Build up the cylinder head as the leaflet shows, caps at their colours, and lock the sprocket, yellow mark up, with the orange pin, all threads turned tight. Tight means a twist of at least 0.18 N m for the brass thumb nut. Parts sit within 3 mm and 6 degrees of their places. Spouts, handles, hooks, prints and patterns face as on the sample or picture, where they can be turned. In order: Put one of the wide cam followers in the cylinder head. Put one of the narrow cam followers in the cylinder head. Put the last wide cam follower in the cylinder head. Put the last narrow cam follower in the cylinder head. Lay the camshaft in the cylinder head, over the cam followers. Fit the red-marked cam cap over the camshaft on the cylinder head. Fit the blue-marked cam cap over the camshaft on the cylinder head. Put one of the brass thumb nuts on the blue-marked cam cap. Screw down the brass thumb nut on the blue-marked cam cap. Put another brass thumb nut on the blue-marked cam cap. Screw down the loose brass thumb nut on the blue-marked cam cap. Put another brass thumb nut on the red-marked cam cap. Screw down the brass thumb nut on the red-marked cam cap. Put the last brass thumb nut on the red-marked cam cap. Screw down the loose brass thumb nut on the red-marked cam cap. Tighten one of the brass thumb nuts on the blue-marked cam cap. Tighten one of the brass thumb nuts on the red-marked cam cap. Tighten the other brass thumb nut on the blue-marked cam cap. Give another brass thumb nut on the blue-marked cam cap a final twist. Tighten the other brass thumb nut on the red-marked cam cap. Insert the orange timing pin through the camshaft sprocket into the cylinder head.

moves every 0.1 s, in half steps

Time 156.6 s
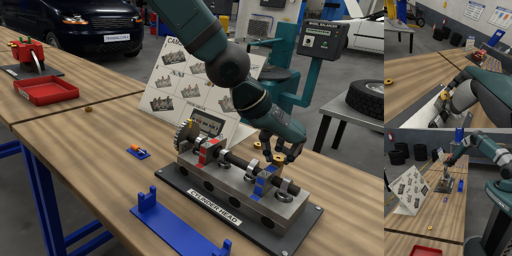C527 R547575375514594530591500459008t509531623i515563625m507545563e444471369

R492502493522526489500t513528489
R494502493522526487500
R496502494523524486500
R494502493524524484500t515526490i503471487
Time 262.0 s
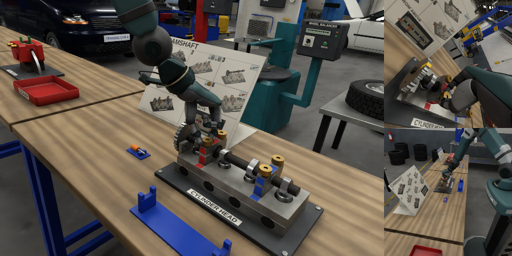C527 R509576391513596476587500549007t515531624i516562625m506544568e433449378

R507498490521530509500
R507498488519530509500m500500497
R507498486520530507500
R505498486522532505500m500500497
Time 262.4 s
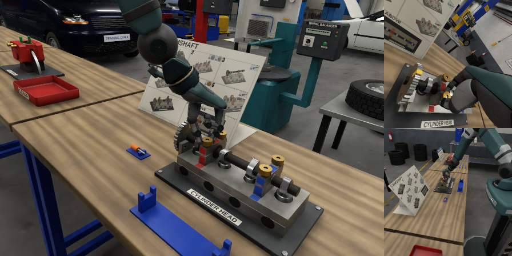C527 R509576391504599489595500530007t514531624i516562625m506544565e433449377

R505498488522532505500
R505498486522532503500
R503498484522532503500t506528488m500501499
R503498484522532501500
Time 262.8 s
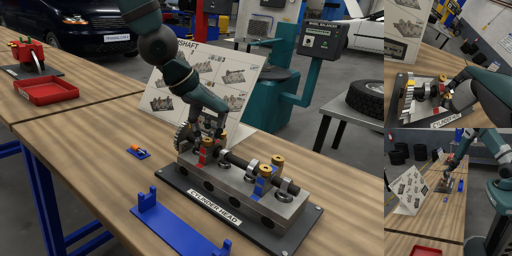C527 R509576391500600502599500511006t512532623i516562625m506544563e434449376

R501498484522532501500
R501498482522532499500t508529488i504475489
R499500482522530498500
R499500482522530498500
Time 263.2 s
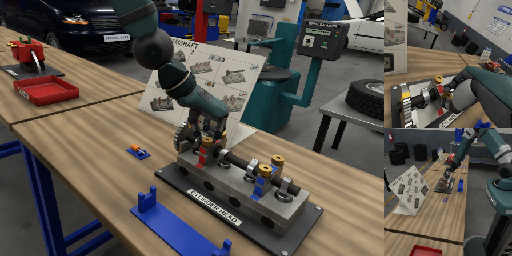C527 R510576392503598519599499487006t511532623i516562625m506545563e434450376

R497500482522532498500t510528488
R497500480524532496500
R495500480524530494500
R495500480525530492500
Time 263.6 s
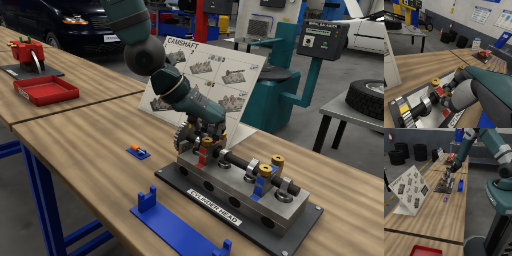C527 R510576392513593534594499467001t519537622i516560624m506545563e434450375

R494502478525528492500t503524490i504475489
R490500477525528490500
R483502479525526490500t497514494i504477489
R481502481523524490500t496513494
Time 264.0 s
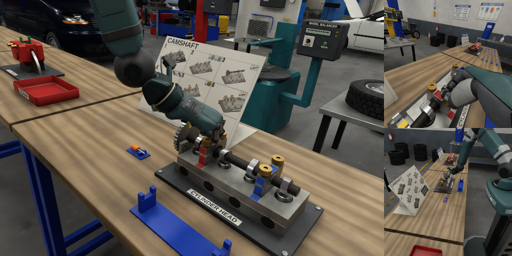C527 R511576391527584547587499450000t523548619i517554623m506545563e436452374

R481500481517516493500t496513494i504478489
Rt496514494
hold
Rt496514493
Rt497513494
Rt495504498i502485493m500500502
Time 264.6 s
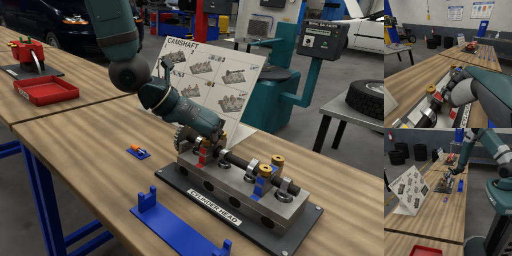C527 R511576391532581549585499447000t523548620i517555624m506545563e437453374

Rt493488503i500502499m500500504
Rt492476505i498513501m500499509
Rt490474504i498515501m500499506
Rt488474504i498515502
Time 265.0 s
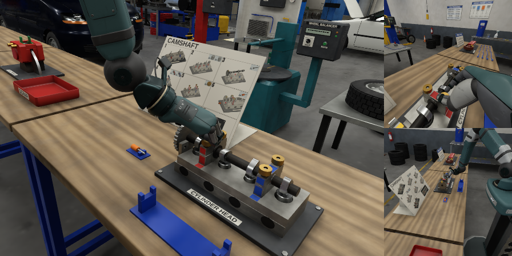C527 R510575389532581549584500446004t525536622i516565625m506544570e436452373

Rt487478502i499507501m500500502
R502506502t490487500i500501500m500500502
R500500502t498497500i500502500m500500502
Rt502502500m500500502
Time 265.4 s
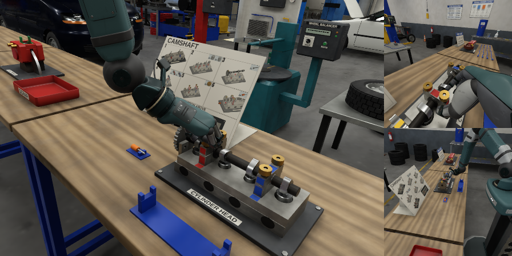C527 R509576389532581549584500446028t512515624i515573625m506544572e436453374

R500498500498498500500t503506500i500501500m500500502
R504500502488490505500t502505500i500499500
R504498500479482513500
R504496502475478514500
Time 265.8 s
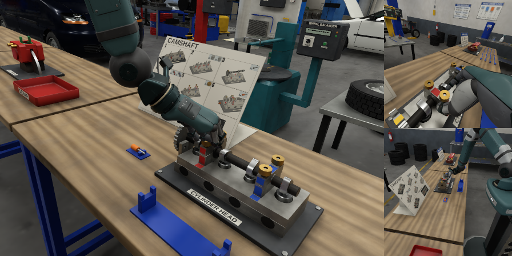C527 R509576389523587543589500454023t515521624i515573626m507544574e436451374

R504496502475476512500
R504498504475474510500
R504498504475472508500
R504498504476472506500
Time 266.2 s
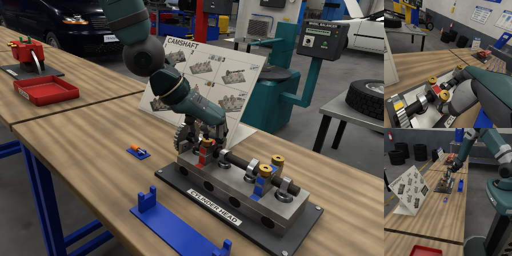C527 R510576389509595529596499472022t515521624i515573626m507544574e434450374

R504496504478472506500
R502498504478472504500
R502498504478470503500
R502500504478470503500
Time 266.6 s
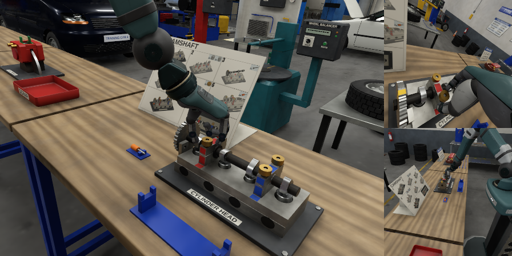C527 R510576389501599514600499494022t515521624i515573626m507544574e434449375

R500500504478470503500
R500500504480470501500
R500498506480470499500
R500500506480470497500
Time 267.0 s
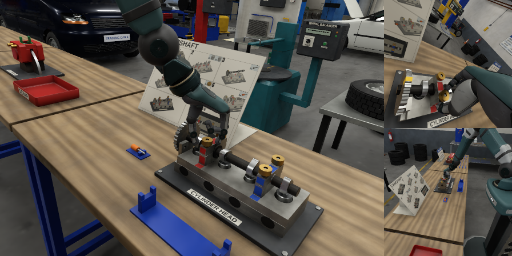C527 R510576390500600498599500516022t515521624i515573626m507544574e434449376

R500500504480472495500
R500500502488482497500
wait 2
Ri500499500
R500502500t501505499i501494499
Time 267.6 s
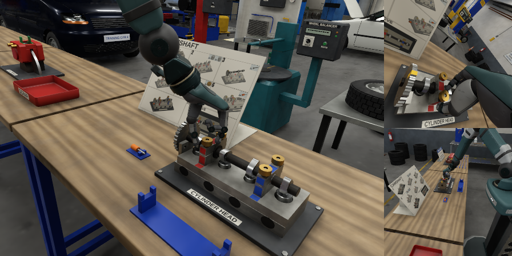C527 R510576390502600491596500526022t515521624i515573626m507544574e433449377

Rt500504500i500495500
Ri500495500
Rt500503500i499497500
Rt500503500i500495500
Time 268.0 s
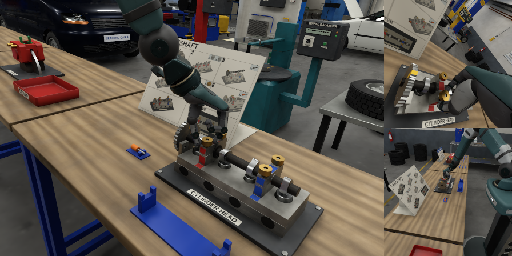C527 R510576390502600491596500526015t515525624i515567625m507544574e434450377

Rt500504500i500495500
Ri500499500
Ri500496499
Rt501513496i502485495m500500498
Rt502524492i504474490m500500497
R498500500502502500500t503529489i505470487
R498500498508512501500m500500497
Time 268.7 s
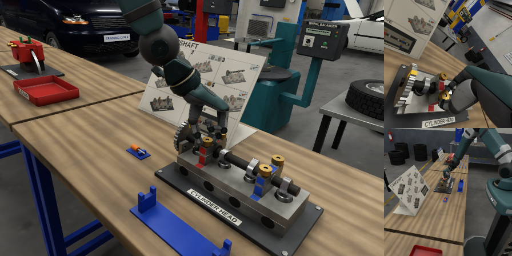C527 R510576390502600491597500526009t514529624i515563625m507544572e434450377

R498500498516524503500t504528489i506470487m500500497
R498500498520530503500m500500497
R498500498522532503500t506528489m500500497
R498500498522532501500
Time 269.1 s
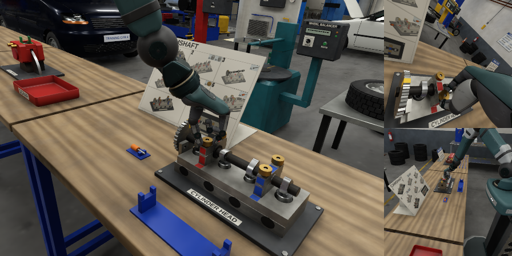C527 R510576389500600503600499509008t512530623i515563625m507544569e434450376

R498500496522530499500m500500497
R498500496522530499500
R496500496522530497500t509528489m500500497
R496500494524530496500
